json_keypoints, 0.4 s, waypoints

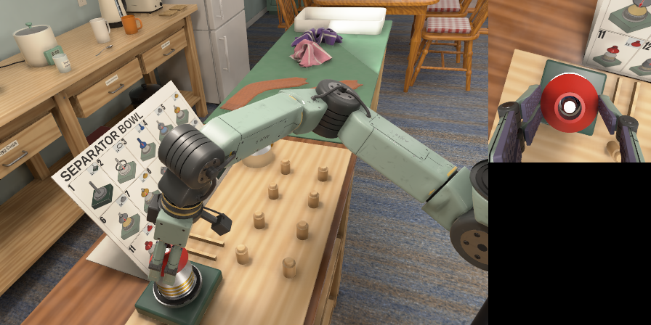R 748 237 138, 34 9 -94, 26 -96 0, 69. Base. Camera 418 532 648, 37 -70 -61, -91 -40 -9
{"arm": {"points": [707.0, 226.7, 250.6, 736.0, 280.3, 138.1, 759.6, 194.4, 138.5]}, "base": [0.0, 0.0, 0.000]}

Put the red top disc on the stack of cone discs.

{"arm": {"points": [706.6, 226.7, 223.6, 736.5, 276.7, 111.1, 758.1, 198.2, 111.4]}}
